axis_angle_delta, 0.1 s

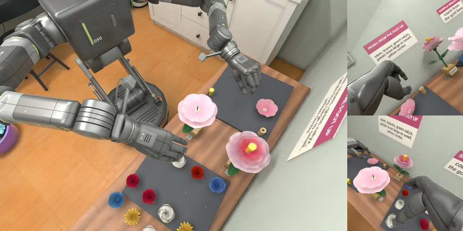R 624 -101 224, -14 31 -94, 91 41 0, 96, tips 15 -12 123, 21 106 124, 4 106 125, -13 107 122, -28 104 102. L 664 243 161, 65 -10 -76, -75 8 -65, 9, tips 15 -30 124, 15 -64 126, 7 -44 74, -10 -41 65, -22 -39 59. Base. Camera 806 -193 747, -38 26 -89, 64 77 -5

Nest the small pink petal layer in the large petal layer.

right position: 0.0 0.0 0.0
left position: 1.3 4.2 -4.3; rotation: 0.21 0.96 0.17 8.7; gripper: 0.8; thumb: 0.0 0.0 0.0; index: 0.0 0.0 0.0; middle: 0.0 0.0 -0.1; ring: 0.0 0.0 0.0; little: 0.1 0.0 -0.1
base: 0.0 0.0 0.0
